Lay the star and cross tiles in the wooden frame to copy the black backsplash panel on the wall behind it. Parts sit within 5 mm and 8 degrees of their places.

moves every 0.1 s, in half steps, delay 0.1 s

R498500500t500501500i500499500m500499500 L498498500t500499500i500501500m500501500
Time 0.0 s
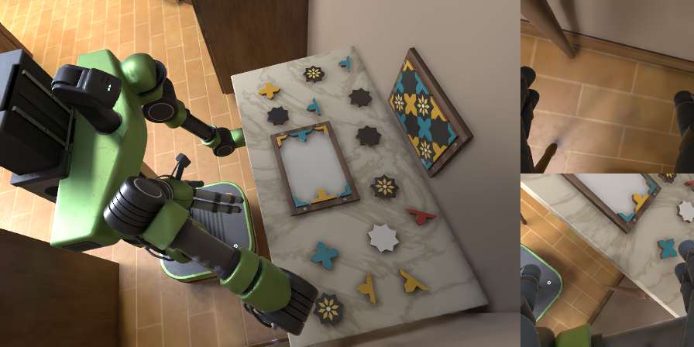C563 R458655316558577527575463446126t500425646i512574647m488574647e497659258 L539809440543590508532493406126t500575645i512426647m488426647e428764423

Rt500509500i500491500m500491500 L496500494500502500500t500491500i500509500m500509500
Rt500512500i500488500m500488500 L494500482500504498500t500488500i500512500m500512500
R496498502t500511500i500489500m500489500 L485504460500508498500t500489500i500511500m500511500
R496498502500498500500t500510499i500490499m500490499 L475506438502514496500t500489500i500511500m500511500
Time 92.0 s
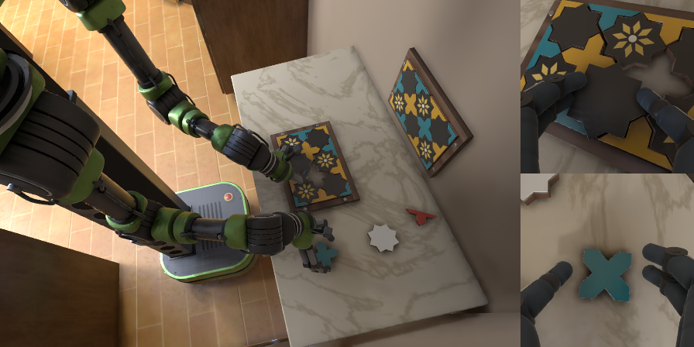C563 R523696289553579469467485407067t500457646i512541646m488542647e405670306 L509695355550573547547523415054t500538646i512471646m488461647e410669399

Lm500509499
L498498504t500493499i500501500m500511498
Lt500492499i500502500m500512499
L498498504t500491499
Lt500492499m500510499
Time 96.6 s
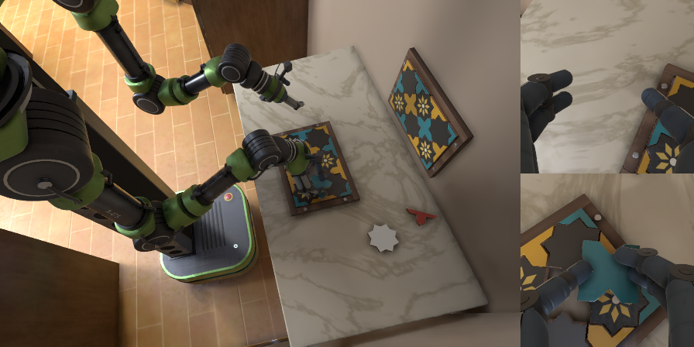C563 R522692340551579467461486409027t500477645i512515645m488527647e415671303 L506678413547577544557512418066t500542646i512459647m488458647e392671412

R497516544 L495504550
Rt500501500 L496502522
hold
L498500500
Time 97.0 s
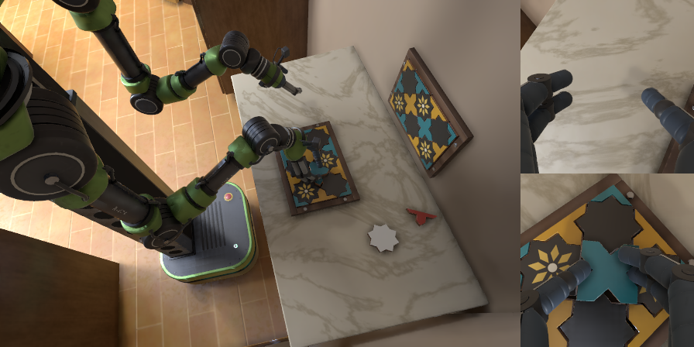C563 R522695348552579467461488409030t500475645i512519646m488527647e416671304 L505679422547577544558511419066t500542646i512459647m488458647e390670412

hold
hold
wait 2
L498498496
hold
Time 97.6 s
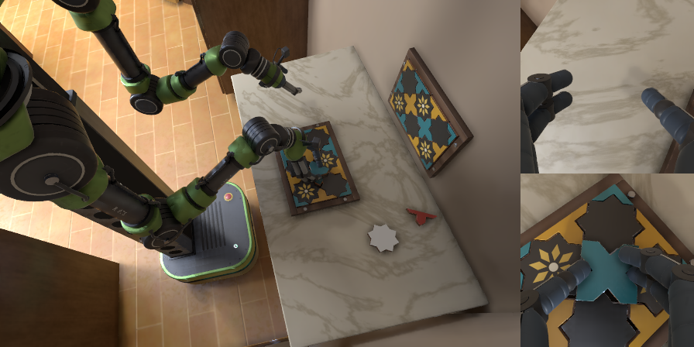C563 R522695348552579468461488409031t500475646i512519646m488527647e416671304 L505679422547576544558511420066t500542646i512459647m488458647e390670412

hold
hold
R500502500502502504500
R500504502504506508500 L498500500
R502508502504506508500
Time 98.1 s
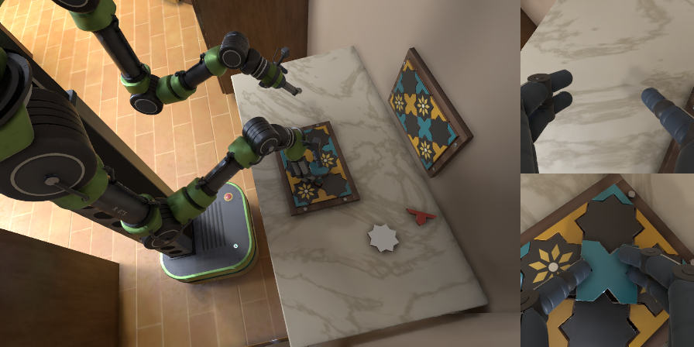C563 R522695348550580468460488409031t500475646i512519646m488527647e417671304 L505679421547576544558511420066t500542646i512459647m488458647e390670412

R500510500
R498510500
R498508500t500503499m500494498
R498506500t500504499i500499500m500493498
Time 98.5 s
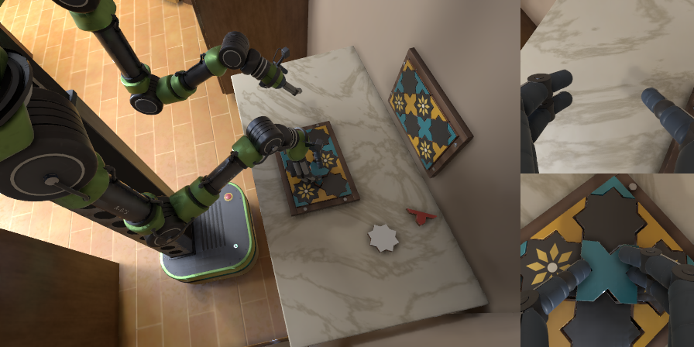C563 R522697348547582468459488410031t500475646i512519646m488526647e418671305 L505679422547576544558511420066t500542646i512459647m488458647e390670412

R498504498t500505499
Rt500506499i500498500m500492498
Rt500507498i500497499m500491497
Ri500498499
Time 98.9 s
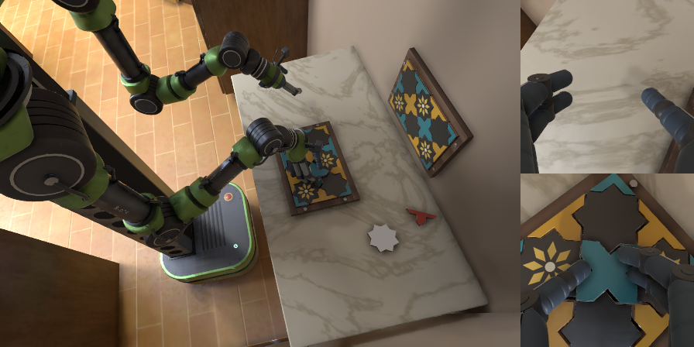C563 R522698348547582468459488410030t500476645i512518646m488526647e418671304 L505679422547576544558511420066t500542646i512459647m488458647e390670412

Rt500505499i500499500m500492498
Rt500504499i500501500
R498500500t500503499m500494498
Rt500501500i500500499m500498500
Rt500499500i500501500m500501500
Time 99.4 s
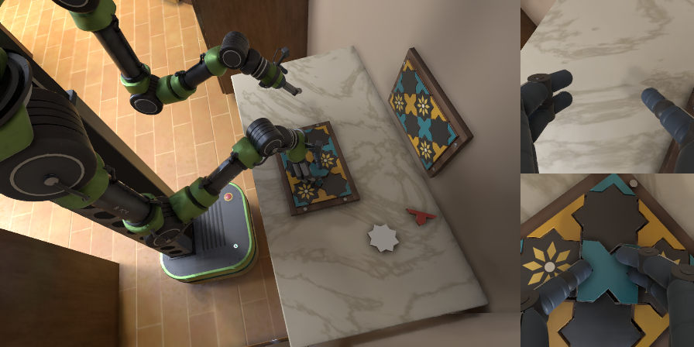C563 R522698348547582468459488410029t500476645i512517645m488527647e418671304 L505679422547576544558511420066t500542646i512459647m488458647e390670412

Rt500498500i500502500m500502500
Rt500497500i500504501m500504500
Rt500497500i500504500m500504500
Rt500497500m500502500
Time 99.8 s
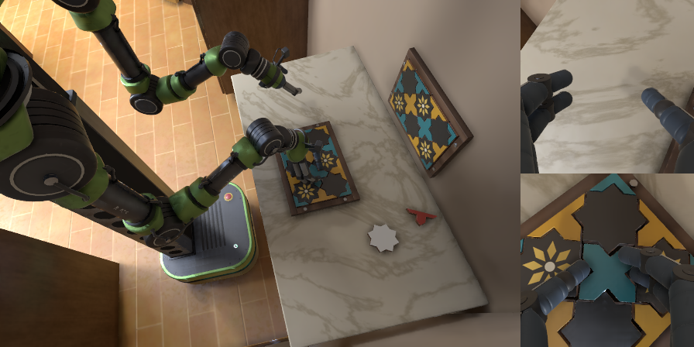C563 R522698348547582468459488410034t500474645i512520645m488530647e418671304 L505679422547576544558511420066t500542646i512459647m488458647e390670412

Rt500497500m500498500
hold
R500496500t500498500
R500492498t500498500
R500484494i500501500
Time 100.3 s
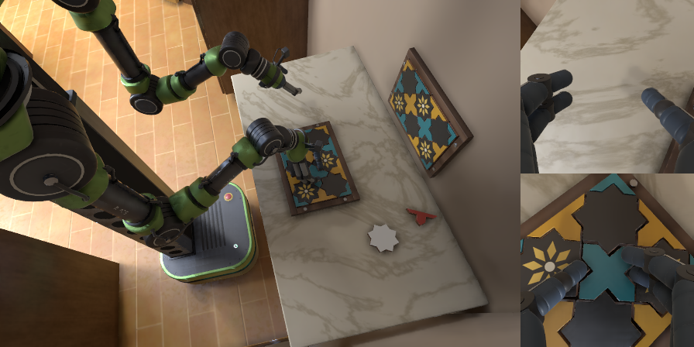C563 R522698348547582468459488410037t500471645i512521645m488529647e418671304 L505679422547576544558511420066t500542646i512459647m488458647e390670412

R502474486t500500501i500505501
R506458464500502498500i500506501
R511446438498504496500i500505501
R517436410498506496500i500503501
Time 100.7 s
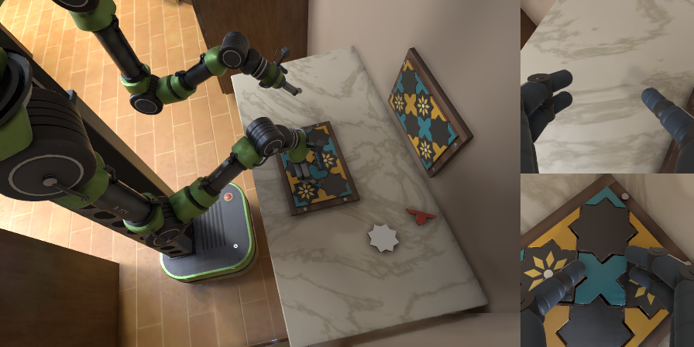C563 R523691342548581467458489410040t500471646i512526646m488529647e418671304 L505679422547576544558511420066t500542646i512459647m488458647e390670412

R521432392498508494500
R522438380498508494500
R522450378496508494500
R522466378496508494500
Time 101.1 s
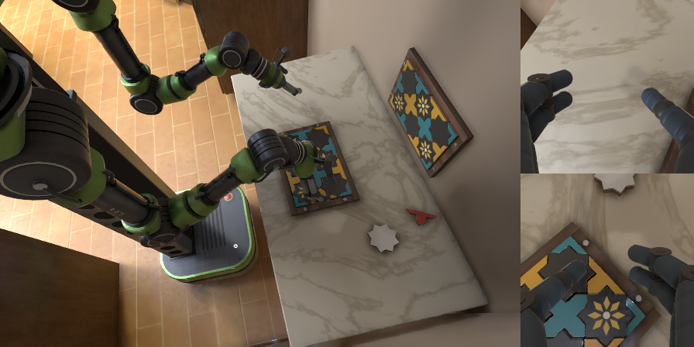C563 R527681322549580465454489412040t500471646i512528646m488529647e417671304 L505679421547576544558511420066t500542646i512459647m488458647e390670412

R522478380496508494500
R522490384496508496500
R521500396496508496500
R515506420498506496500
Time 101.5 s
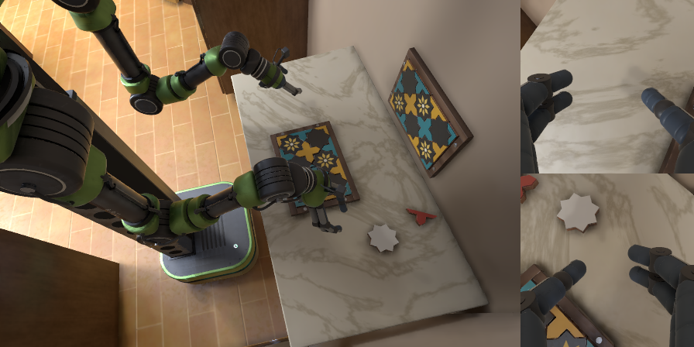C563 R532678302549578461449489414040t500471646i512528646m488529647e418671304 L505679421547576544558511420066t500542646i512459647m488458647e390670412

R509506446
R504504472
hold
hold
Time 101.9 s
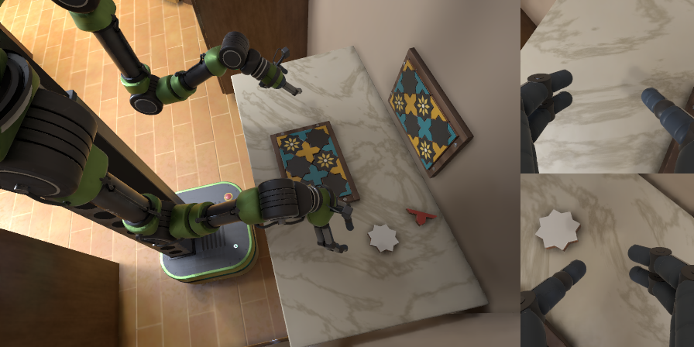C563 R533679295550577460448489415040t500471646i512528646m488529647e418671304 L505679421547576544558511420066t500542646i512459647m488458647e390670412

R498498500
hold
hold
hold
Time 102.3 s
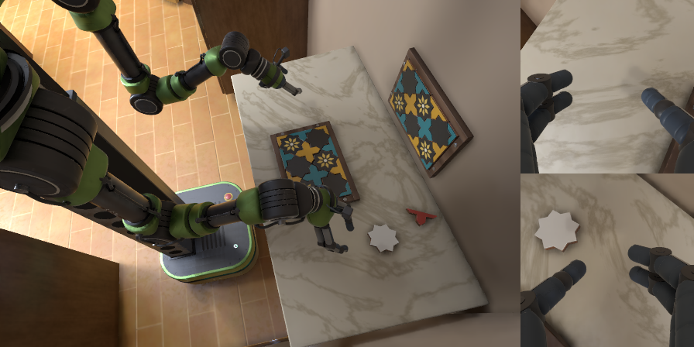C563 R533679295550577460448489415040t500471646i512528646m488529647e418671304 L505679421547576544558511420066t500542646i512459647m488458647e390670412

hold
hold
hold
hold
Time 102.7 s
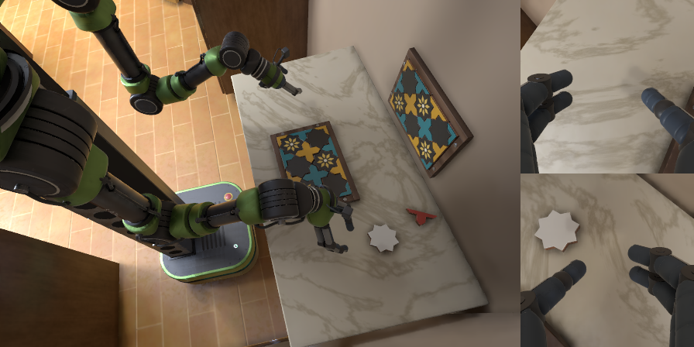C563 R533679295550577460448489415040t500471646i512528646m488529647e418671304 L505679421547576544558511420066t500542646i512459647m488458647e390670412

done
